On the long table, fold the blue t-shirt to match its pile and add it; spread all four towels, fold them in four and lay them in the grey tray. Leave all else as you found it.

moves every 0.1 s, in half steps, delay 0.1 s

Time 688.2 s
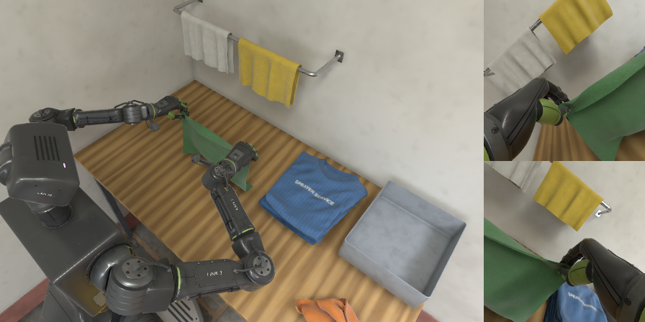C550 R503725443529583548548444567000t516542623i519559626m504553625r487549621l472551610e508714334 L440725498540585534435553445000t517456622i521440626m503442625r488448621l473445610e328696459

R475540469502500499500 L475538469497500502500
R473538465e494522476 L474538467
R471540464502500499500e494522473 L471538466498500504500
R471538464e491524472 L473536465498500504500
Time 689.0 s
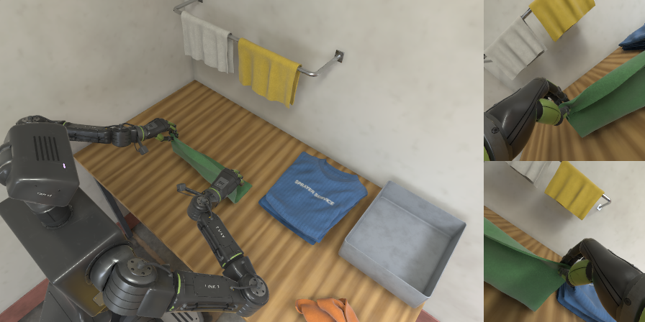C550 R490743428530581550548442566000t516542623i519559626m504553625r487549621l472551610e505725323 L428742484537587532434548443000t517456622i521440626m503442625r488448621l473445610e318699453

R471534464 L474534467497500502500
R473534465502502499500 L475532469497500502500
R473534465 L475530469498500504500
R474532467502500499500 L476530470496500505500
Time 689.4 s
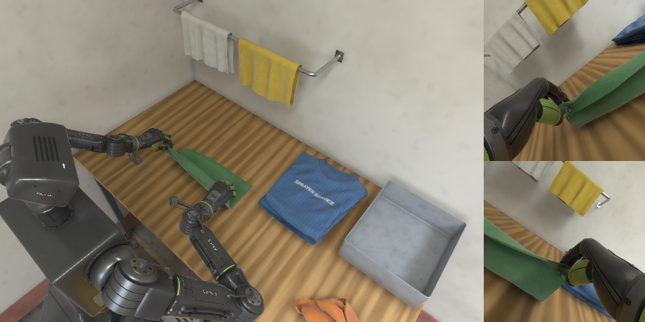C550 R483751420531581551548441565000t516542623i519559626m504553625r487549621l472551609e501730317 L421750477535589530433546442000t517456622i521440626m503442625r488448621l473445610e314699450

R475532469e489514479 L476528470496500505500e490494495
R475530469502500499500e490512480 L477528472496500505500e492494495
R476528470 L478526474498500504500e491498494
R477526472502500499500 L478526474498500504500e491498494
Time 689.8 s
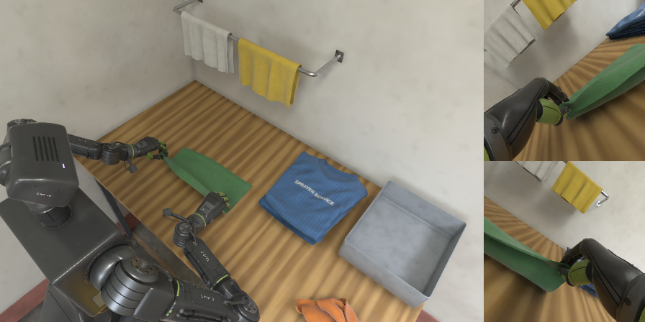C550 R478757415531580552547440565000t516542623i519559626m504553625r487549621l472551610e498734312 L417756472532590528432543441000t517456622i521440626m503442625r488448621l473445610e312698449

R479526471 L481522474498500504500
R480522473 L482520476496500505500
R480522473 L482520476
R481520474502500499500 L483518478497500502500
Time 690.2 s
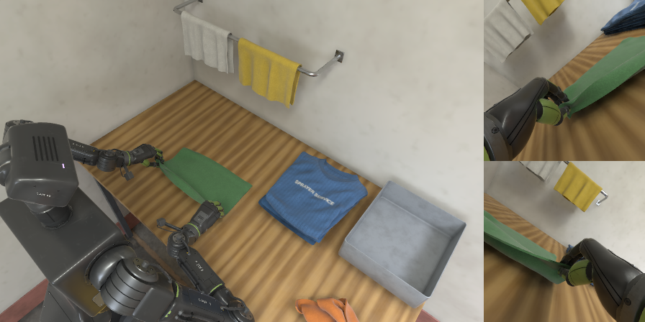C550 R474762409531579552547439564000t516542623i519559626m504553625r487549621l472551610e495736308 L413761467530592526430539440000t517456622i521440626m503442625r488448621l473445610e310698448

R482518476 L482516480498500504500l500501500
R482516476 L484514482498500504500
R482516476 L485512481496500505500
R483514478e492506491 L487512480496500505500
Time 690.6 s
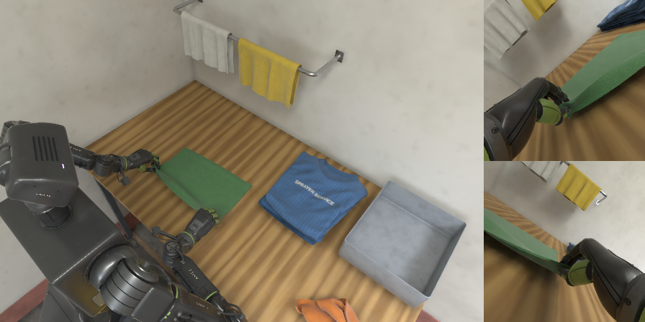C550 R469766404532579552546439564000t516542623i519559626m504553625r487549621l472551609e493738305 L409764463527593524429536439000t517456622i521440626m503442625r488448621l473446610e309698447

R483512478e493504493 L485510481496500505500
R484512479e492506491 L486510483494500506500
R485510481e492506491 L487508484494500506500
R491506487e494504494 L492504488
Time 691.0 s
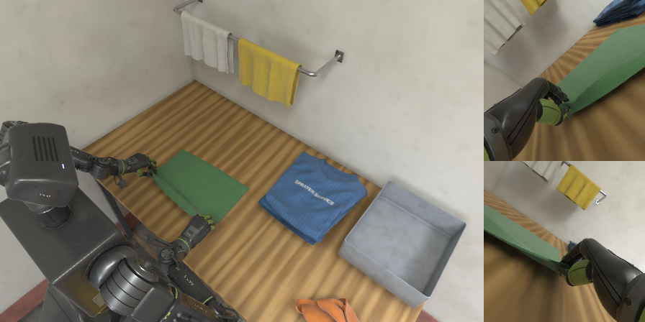C550 R465769400532579552546439564000t516542623i519559626m504553625r487549621l472551610e491739303 L406767459524595520428531438000t517456622i521440626m503442625r488448621l473446610e308697446

Re497500499
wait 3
R499498498
L500498500
L501500502
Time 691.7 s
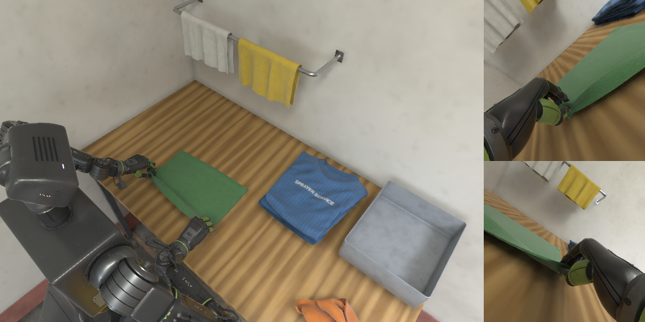C550 R465769400532579552546439564000t516542623i519559626m504553625r487549621l472551610e491739302 L405767459523595520428531438000t517456622i521440626m503442625r488448621l473446610e308697446

hold
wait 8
Rt504530484i501478491m501492496l500501500 Lt501478489i499520493m501507497
Rt502517493i501485495m500496498r500503500l500504500 Lt500483493i499516495m501506498
Rt500501500i502495498m500502500r500507500l499507500 Lt500485494i499515495m501505498r500499500l500499500
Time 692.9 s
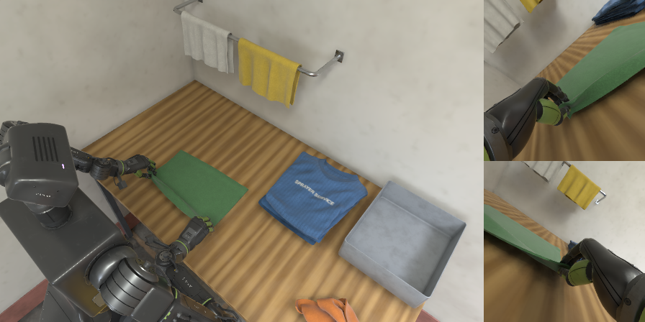C550 R465769400532579552546439564000t515542623i517559626m504554625r487550621l472552609e491740302 L405768459523595520428531438000t518457622i522440626m503442625r488448621l473446610e308697446

Rt500494501i503499499m500504500r500508500l500508500 Lt499493498i498509497m501503499r500497500l500497500
Rt499494501i502499499m500504500 L501498497t498504501i499504499m501501500r500495500l500495500
Rt499494501i501499499 Lt497507502i499502499m501500500r500494500l500495500
Rt499495501i501501500m500503501r500503500l501503500 Lt497509502i499500499m500498500r500494500l500494500
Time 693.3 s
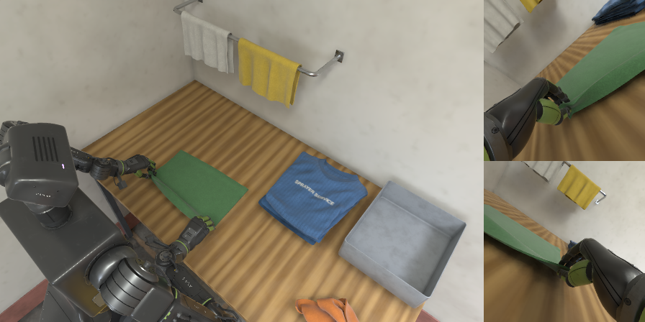C550 R465769400532579552546439564007t515536624i521557625m504558625r487558621l472560609e491739302 L405768459523595520428531438005t517462624i521441626m504441626r488444621l473442610e308697446

Rt500498500i500502500 Lt497507501
Rm500501500l500502500 Lt498505500i499498499
Lt500501500i500499500
Rt500498500i500503500m500502500r500503500l500503500 L501500497t501501499i500497500m500498499r500497500l500497500
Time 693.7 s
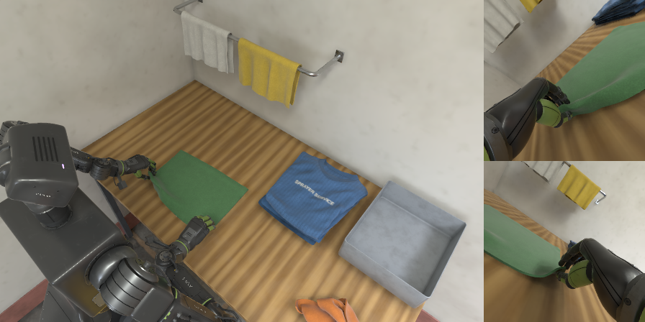C550 R465769400532579552546439564011t515534624i521559625m504560625r487560621l473562609e491739302 L405768459523595520428531438014t514469625i520440625m504440626r488440621l473438610e308697446

R499498498 Lm500498500
Rm500502500
hold
R501498497t500497500i500503500m500503500r500502500l500503500 L499498498t500503500i500497500m500497500r500497500l500497500
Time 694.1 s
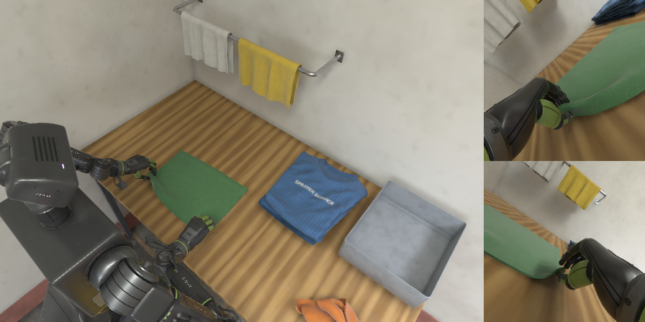C550 R465769400532579552546439564015t515532624i521562625m504562625r487563621l473565609e491740302 L405768459523595520428531438016t515469624i521437625m504438626r488437621l473435610e308697446

R501496497 Lm500497500
R501496497t500495500i500505500m500505500r500505500l500505500 Lt500506500i500494500m500494500r500494500l500494500
R498496497 L499498496
R498496497t500494500i500505500m500506500r500506500l500505500 Lt500507500i500493500m500493500r500494500l500493500
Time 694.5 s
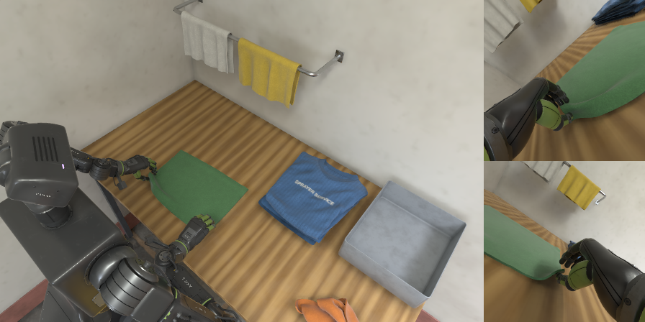C550 R465769399532579552546439564024t515527625i521567625m504566625r487567621l473569609e491740302 L405768459523595520428531438027t515474624i521432625m504432626r488431621l473430610e308697446

R498494497m500504500 L498498497
R491490487494502502500t500494500i500506500m500506500r500506500l500506500 L492492491499498503500t500506500i500495500m500494500r500494500l500494500
R477482472483504507500 L483480478496496505500i500497500
R472472468476506511500t500495500i500505500m500505500r500505500l500505500 L480468473493496507500t500504500i500496500m500496500r500496500l500496500
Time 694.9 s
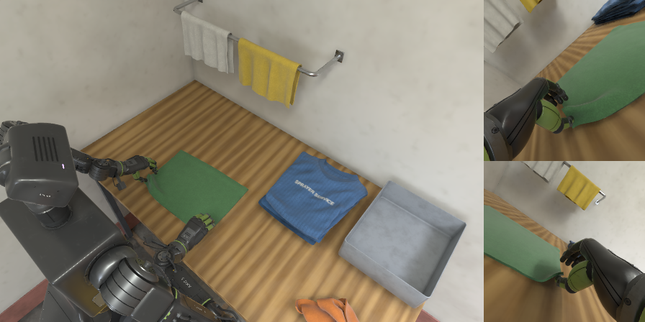C550 R462767396531583547548444567036t515522624i521572625m504573625r487573621l473575610e490741302 L403766456521596519428529436039t515480624i521426625m504426626r488425621l473423610e306695445

R479466475475506514500 L484460479492496510500
R490462488474502515500t500496500i500503500m500503500r500503500l500503500e501502535 L492458488490496511500t500502500i500497500m500498500r500498500
R501462497475500516500e510496544 L499458496490498511500
R506462506478500517500i500502500m500502500r500502500l500502500 L506460501490500511500t500502500m500499500r500498500l500499500
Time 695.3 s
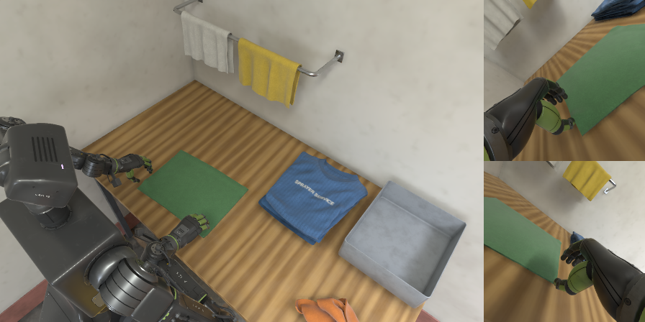C550 R459760393522593530555463575044t514517624i521576625m504576625r487577621l473579610e489741309 L400758453514598513428519433045t515483624i521423625m504423626r488423621l473421610e305690445

R510462508478500517500 L507462503490500511500
R512462511478500514500t501499500i500502500l500502500 L504462502491500508500i500499500m500499500l500498500
R514462515480500513500m500501500 L506462501491498508500
R516464518482498512500t500498500m500501500r501501500 L507464503491498508500t500501500i500499500m500499499r500499500
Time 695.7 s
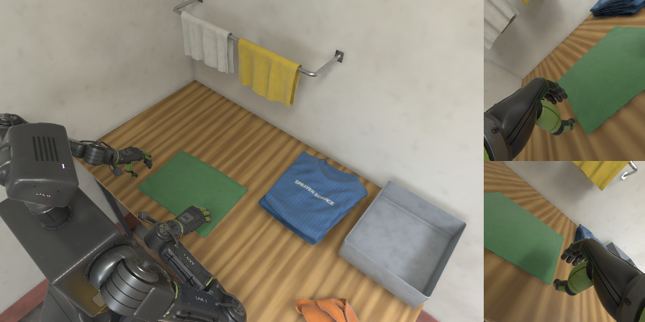C550 R461752395511598514559482579047t515516624i521578625m504578625r487578621l472581610e491740320 L401750454507600506428509431047t515484624i521422625m504422626r488421621l473419610e306688446

R520466520484500513500 L508466505493500507500
R521466522486500512500i500501500m500501500r500502500l500501500 L509466506494500506500i500499500m500499500
R523466523485500510500t500499500 L510468508494500506500
R519472518488500508500 L508474505494500506500
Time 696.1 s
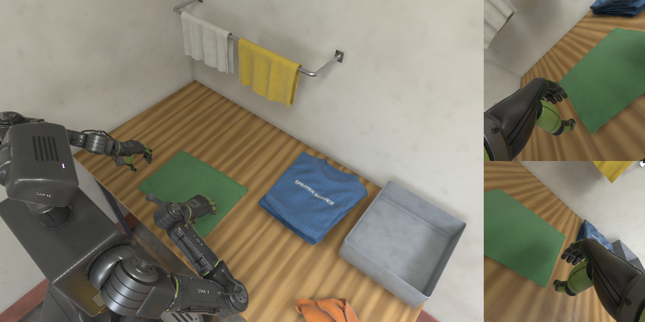C550 R464746399503600504559495580049t515515624i521579625m504579625r488579621l472581610e493737330 L402744455502600502428503431049t514485624i521421625m504421625r488421621l473419610e308688448

R510486508
hold
hold
hold
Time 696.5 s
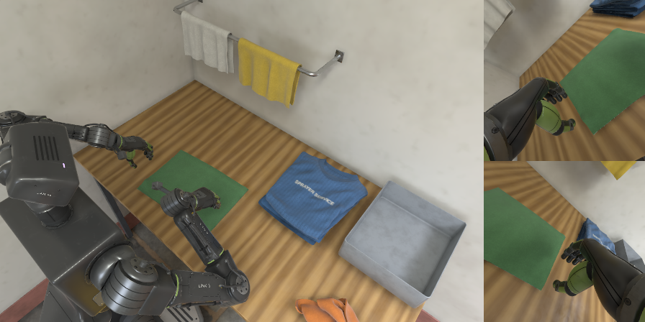C550 R466743401500600500560500580050t515514624i521579625m504579625r487580621l472582610e493736332 L403742456500600500428500431049t514485624i521421625m504421625r488421621l473419610e309688449

hold
R498510497r500499500 L498510494502498499500
R496522493502500499500t500502500i500499500m500499500l500499500e501504480 L496522486503496498500t501498500r500501500
R496530491503502498500t500501500e500506474 L492530481503494498500t501500500i500501500m500501500
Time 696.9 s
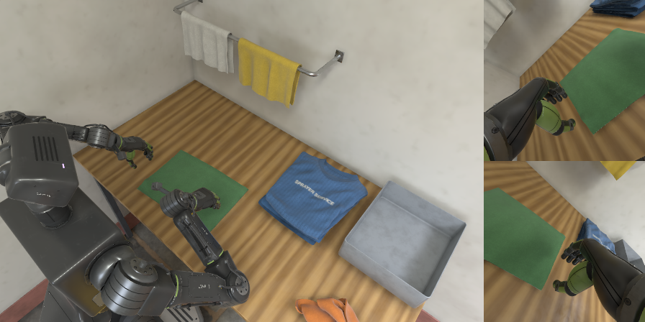C550 R466746401501600501560499580049t515515624i521579625m504579625r487579621l472582610e493737330 L403744455501600501429501430049t515485624i521421625m504421625r488421621l473419610e309689448

R495534489503502498500r500499500l500498500 L492534481503492498500t500499500l500501500
R493540490503502498500t500501500i500499500m500499500r500499500 L494540480503490498500t500495500i500503500m500502500
R493546493503502498500r500498500 L492546481503490498500t500500501i501500500m501500500r500501500l500502500
R493550493506502498500t500506500i500497500m500498500 L492550484505490497500t500495500i500502500m500502500
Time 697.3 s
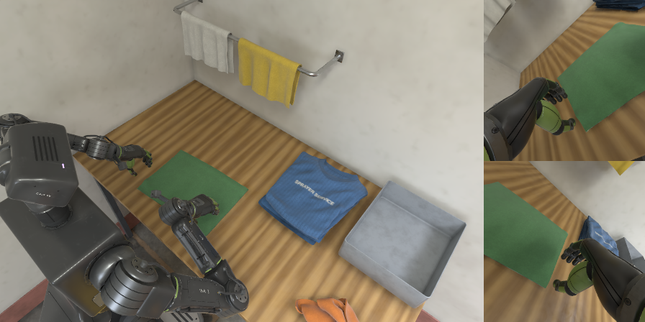C550 R465753399502600503561496579047t515516625i521578625m504578625r487579621l472580610e491739324 L401752452502600503433504426045t515482624i521423625m504422625r488421621l473420610e309693448

R496552493506502498500t500501500i499500500m500499500l500499500 L493550486505490497500t500501500i500501500r500502500
R498550494503502498500t500505500i500498500m500498500 L495550489503492498500r500501500
R499548496t500498500i499500500m500499500 L497548492
R501544497i500499500m501500500e497504481 L499542496502498499500
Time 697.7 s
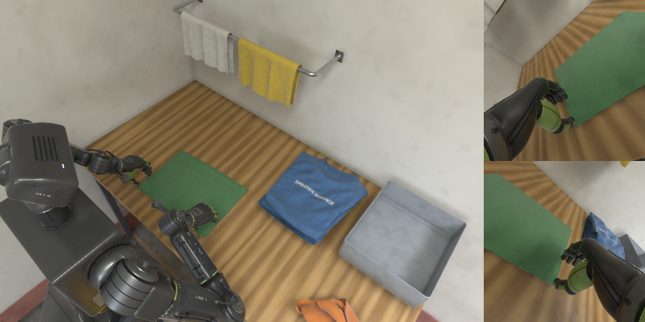C550 R464765399504600505561493579042t515519625i521576625m504576625r487577621l472579610e489742317 L400763450504600505438507422043t515482624i521424625m504424625r488423621l473421610e310699448

R499540498t500498500m500501500e499502484 L499538498
R500534500 L499534498
R500528500 L501526497
R501516497 L501516497
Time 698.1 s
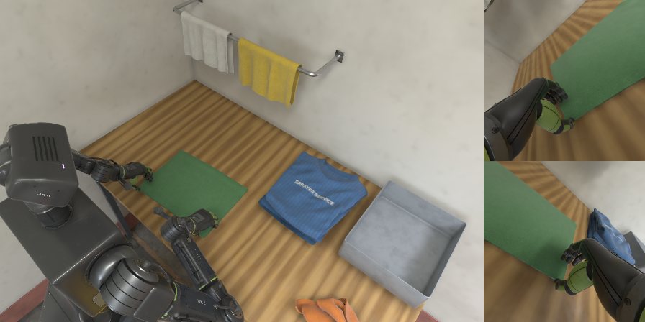C550 R464774399504600505561493579044t515517625i521576625m504577625r487577621l472579610e488743314 L400773449505600506438508422044t515483624i521424625m504424625r488423621l473421610e311703447

hold
hold
hold
R502500499 L499498498
R502502499 L499500498
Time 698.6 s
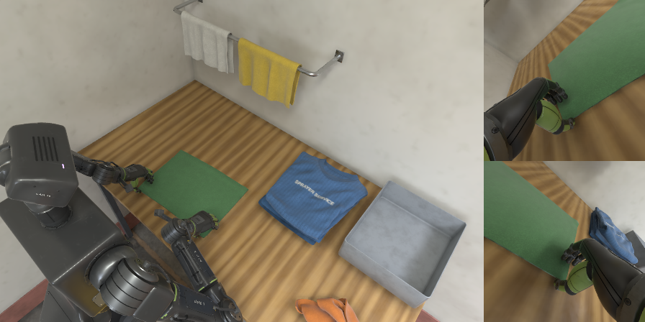C550 R464775398504600505561493579044t515517625i521576625m504577625r487577621l472579610e488743313 L400773449505600506438508422044t515483624i521424625m504424625r488423621l473421610e311703447

R501504497 L501504497
R499504498 L502504499
R500506500 L500506500
Rt500499500
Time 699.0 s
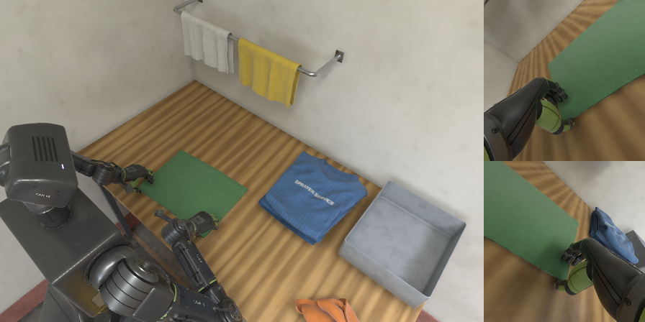C550 R464775398504600506561493579044t515518624i521576625m504577625r487577621l472579610e488743313 L400774449505600506438508422044t515483624i521424625m504424625r488423621l473421610e312703447

L499504498
hold
R502504499t501504500i500498500m500499500r500494500l500494500 L502504499t501497500i500502500m500501500r500506500l500506500
R502504499t501511498i500495499m500497499 L503504501t501489498i500506499m500503499
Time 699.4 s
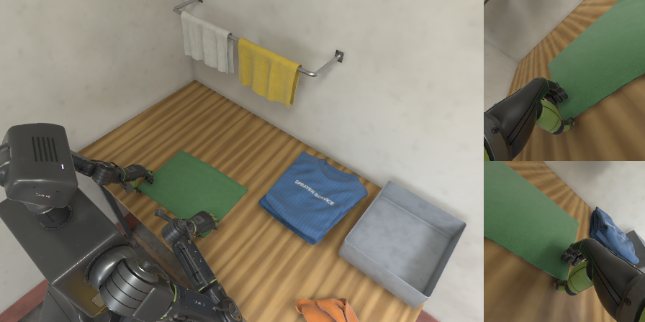C550 R464775398504600505561494579043t515518624i521575625m504576625r487574621l472576610e488743313 L400774449505600506438507422043t514482624i521425625m504424625r488426621l473424610e312703447

R503504501t502521496i500490499m500494499 Lt502478495i500511498m500506498
R504504502t503531491i500485497m500491498r500497500l500497500 L502502503t504466490i499517496m501510498r500503500l500503500
R504500502t503529490i500483496m500490498r500496500l500497500 L504500502t503470489i499517496m501510498r500503500l500504500
R503500501t502517494m500491498r500494500l500495500 L503500501t502483494m500509499r500505500l500505500
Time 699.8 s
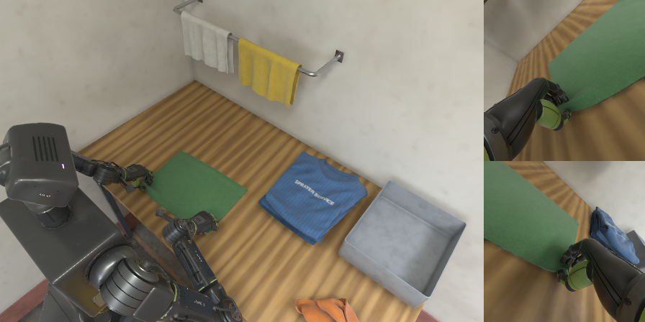C550 R464776399504600505561493579003t517547617i521562623m504567623r487569621l472571610e488743313 L400774450505600506438508422003t517454617i520438623m505435623r488431621l473429610e312704447

R503502501t500505499i500493499m500493499r500493500l500493500 L503500501t500493499m500506500r500507500l500507500
R503502501t499499501i499495499m500496500r500494500l500494500 L503500501t500498500i500507499m500504500r500506500
R503502501t499498502i499495500m500498501r500495500l500495500 L503502501t500499500i500507499m500504500r500506500l500506499
R503502501t499496502i500497500r500496500l500496500 L503502501t499502501i500506499m500503500r500504500
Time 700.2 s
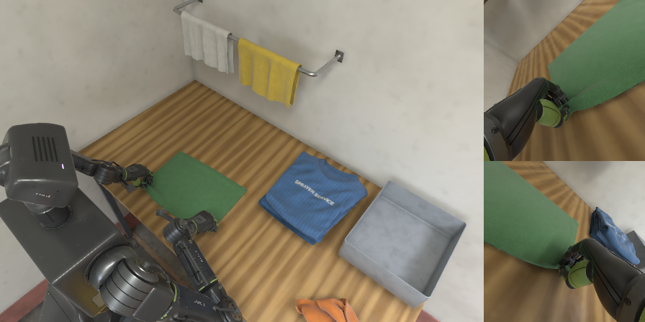C550 R465776400504600506561493579001t516545619i521560623m504562623r487562621l472565610e488743313 L401774451505600506438508422002t517455619i520439624m504437623r488437621l472435609e312704447

R503504501t500499501i500497500m500499501 L503502501t499499500i500506499l500503500
R503504501t500500501m500499501r500497500l501497500 L503504501t500498500m500502500r500502500
R503504501t501506498i500495499m500498500 L503504501t501489496i500509497m500504499l500502500
R503504501t501507498m500498500l500498500 L504502502t501487495i500510497m500505499
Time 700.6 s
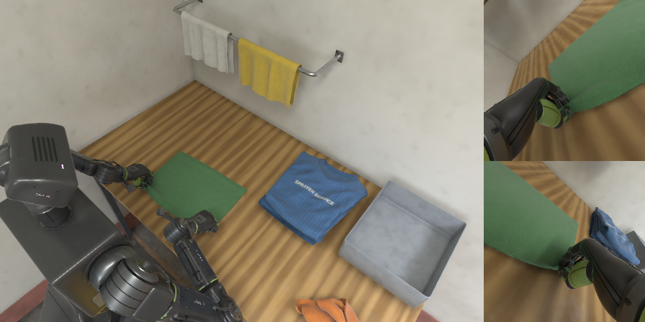C550 R465776400504600506561493579000t516543621i521557624m504560623r487559621l473561610e488743314 L401774451505600506438508422002t517457620i520440624m504439624r488440621l472438609e312704447

R504504502t502516493i499491497m500495499r500499500 Lt502481491i500514495m500507498r500501500
Ri499491497r500498500l500498500 L504504502t502479490i500516494m500508497r500502500l500501500
R504504502t503522489i499487495m501493498 L504504502t502478489i499517494l500502500
R504504502t503522488i500485494r500498500l500498500 L505502504m501508497r500502500
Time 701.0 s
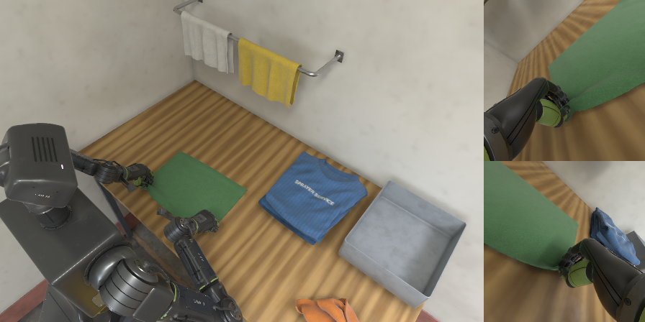C550 R465776401504600506561493579000t516545621i520557624m504558623r487557621l472559610e488743314 L401774451505600506438508422000t517455620i521440624m504441624r488442621l472440609e313704447

R504504502t503524487i500484493m501493497r500498500l500498500 Lt502478488i499518493r500502500l500502500
R504504502m500493497r500498500 L503504505t503477488i500519493m501509497r500502500l500502500
Rt503525487i498485494r500498500l500498500
Rm500492497 Lr500501500
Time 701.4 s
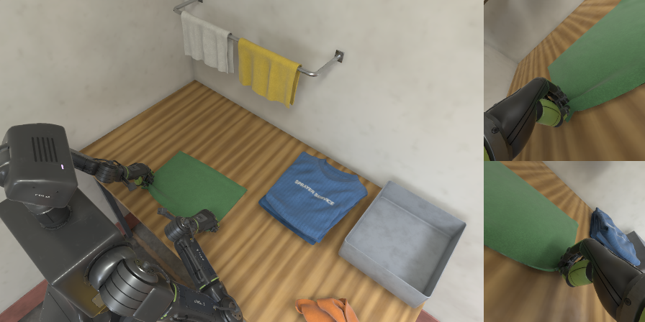C550 R466776401504600506561493579000t516546621i522554623m504557624r487554621l472557610e488743314 L402774452505600506438508422000t517456620i520440625m504441624r488444621l472443609e313704448

R503504501t503525486i497486494m500491497r500498500l500498500 Lt502476487i499520492m500510496r500501500l500501500
R503504501i498485494 L501504502r500502500
Rl500498500 Ll500501500
Ri499484493m501491497r500499500 Lt503475487
Rt504524486m501490496r500499500 L498502501i502521492
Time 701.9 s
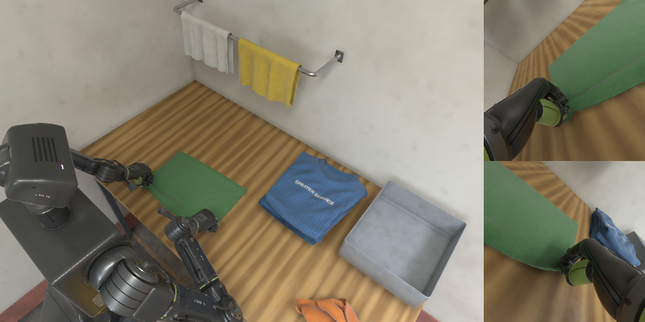C550 R466776401504600506561493579000t516549620i524553624m503556624r487553621l472554610e488743314 L402774452505600506438508422000t516455620i518440625m503442625r488446621l472444609e313704448

Rl500499499
Rr500499500 Lm501510496l500501500
Ri493488494r500499500l500499500 Lr500501500
Lt502474486i498522491m501511495
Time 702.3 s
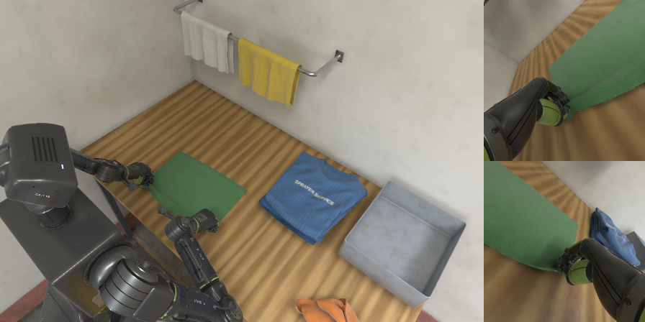C550 R466776401504600506561493579000t516550619i525551624m503556624r487551622l472553609e488743315 L402774452505600506438508422000t518455621i522440626m504442625r488447621l472445609e313704448

R503500501t504522487i494487494 L502498499
R506490501i498484492 L504490502498500504500l500501500
R507480503498502501500 L506480506
R508474505497502502500t506522487i500482492 L507472507497500502500r500501500
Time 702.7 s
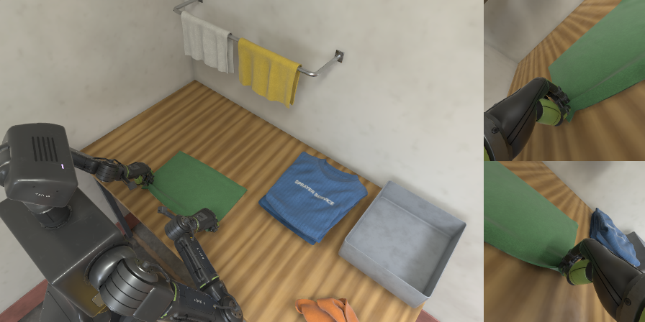C550 R466774402504600505562493578000t514551619i521554624m503556624r487551621l472553609e489742316 L402772453503600505438506422000t518455621i522440626m504442625r488447621l472445609e313704448

R507470507497500502500 L505468508497500502500m500512495
R509468511497500502500r500499500 L508466509497500502500
R512464514497500502500i495488494m501489495l500499500 L513464513495500503500
R516462518496500505500 L515464516495500503500t502473486i498523491l500501500
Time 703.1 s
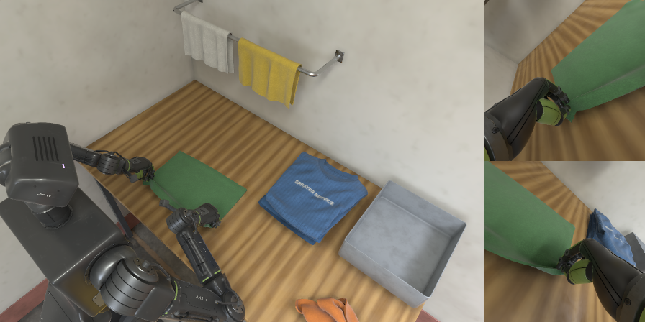C550 R468767405502600502562497578000t515554618i524548623m503557625r487550621l472553609e490741321 L404765455501600502438502421000t518456621i522440626m503442625r488448621l472446609e314701450

R519464521494500506500 L519464521496500505500t502473485
R521464525493498504500i499487494 L520464523494500506500r500501500
R522464526493500504500m503489496 L521464525493500504500t499472484m502511495l500501500
R522466526493500504500 L518466524493500504500
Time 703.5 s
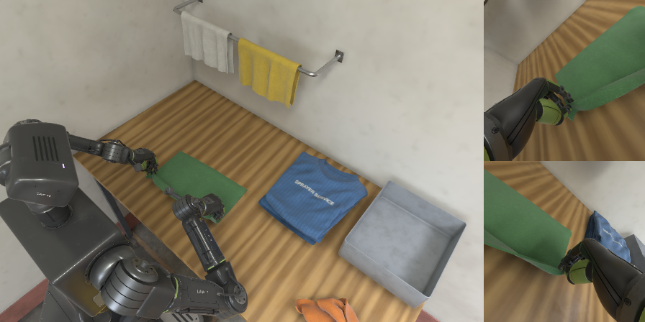C550 R473760410498600497562503578000t512553618i519549623m501556624r487550621l472552609e492738329 L408758461498600498438497421000t519455621i531444625m503444625r488449621l472447609e318700452

R520470523493500504500i501487493e513478535 L519468521494500506500t501472485i489518492r500501500
R521472522494500506500 L519472521494500506500
R519476521494500506500 L519476521493500504500i491520491
R518478520495500503500 L516478521493500504500i496525489r500501500l501501500
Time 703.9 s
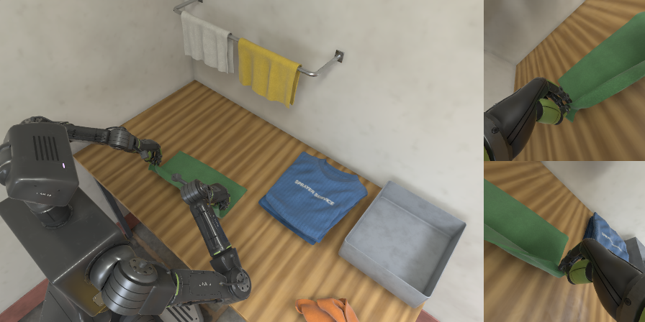C550 R477754416494600492562510578000t512554618i520548623m503556625r487550622l472552609e494733336 L412752466494600492439490422000t518454622i523440627m504444625r488450621l472447609e323700455

R515482516495500503500t507520488 L514480517496500505500t502472484m501512494
R514484515495500503500 L513484516496500505500
R511488510497500502500 L509488511l500501500
R505492504 Lt502472484
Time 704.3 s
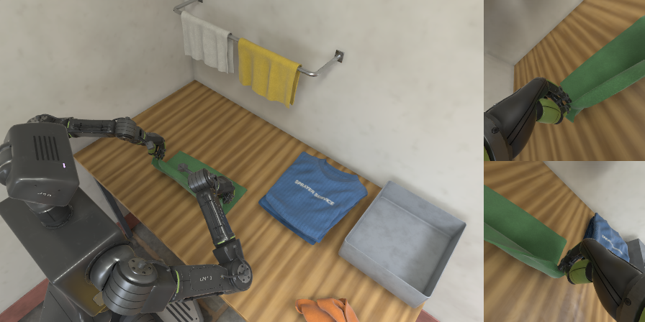C550 R479751419491599489562514577000t512554618i520548623m503556625r487550622l472552609e495730341 L415750469491599489439486422000t518454622i525440627m504444626r488451621l473448609e327700457

Rr500499500
R501498497
hold
hold
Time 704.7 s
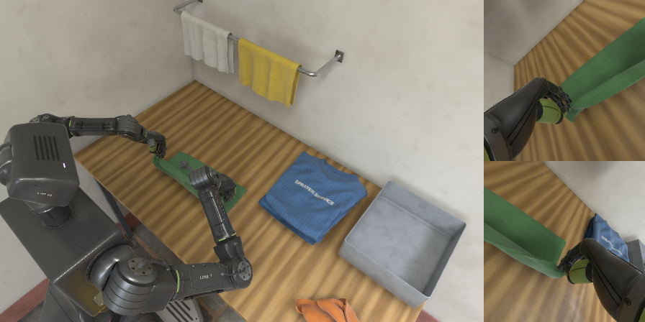C550 R480751420491599489562514578000t512554618i520548623m503556626r487550622l472552609e495730341 L415749470491599489439486422000t518454622i525440627m504444626r488451621l473449609e327700457

hold
R502500496
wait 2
R501498497
hold
R502498499 L500498500
R506500506498500504500 L505500504497502502500
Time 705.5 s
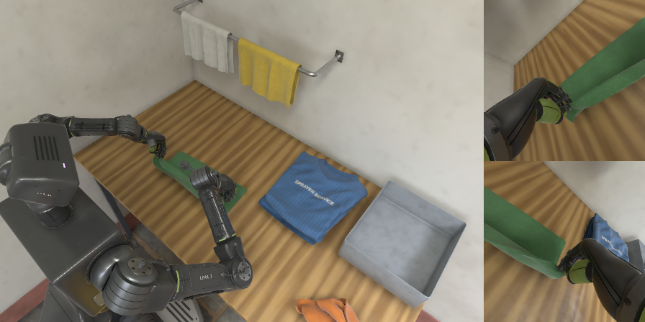C550 R480751420491599489562514578000t512554618i520548623m503556626r487550622l472552609e495730341 L415749470491599489439486422000t518454622i525440627m504444626r488451621l473449609e327700457

R510504512494500506500 L511502510493502504500
R513506516493500504500 L514504515493500504500
R514506517493500504500 L514506515493500504500
R513506516494500506500 L513506513494500506500
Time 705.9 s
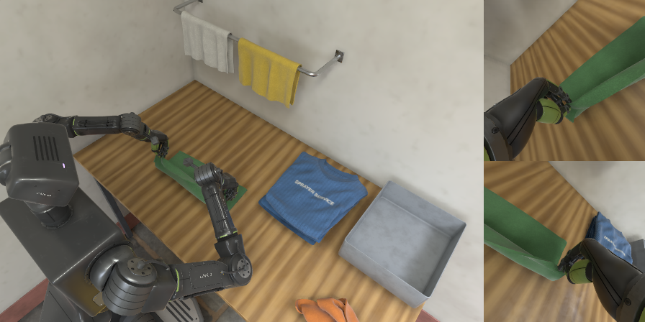C550 R482753423487598484561521577000t512554618i520548623m503556626r487550622l472552609e494729344 L417751473487598484439480423000t518454622i525440627m504444626r488451621l473449609e331702458

R513508516493498507500 L515508512493500507500e528500510
R514510517492498505500 L516510513492500505500
R515512519492500505500 L515510516492500505500
R513514520491500508500 L517512515490500507500
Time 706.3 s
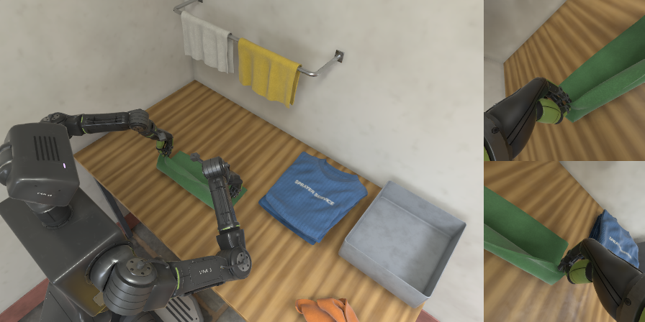C550 R485755427483596478559528575000t512554618i520548623m503556626r487549622l472552609e494727349 L421753476483596478440472425000t518454622i525440627m504444626r488451621l473449609e337702460

R515514519491500508500 L517514515491500508500
R518520520491500508500 L518520517491500508500
R517526522489500509500e500476526 L519524518489500509500
R517532522489500509500e501470528 L518532520488500508500
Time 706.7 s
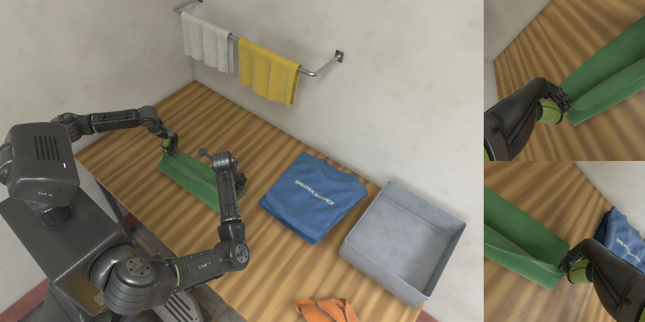C550 R488760432476592470557539573000t512554618i520548623m503556626r487549622l472552609e493724355 L424758480476592470443462428000t518454622i525440627m504444625r488451621l473449609e346704461

R520536523489500509500e494474530 L518536520488500508500
R519538521488500508500 L516538518489500509500
R515534519488500508500 L515532516491500508500
R510522512491500508500 L510522512491500508500
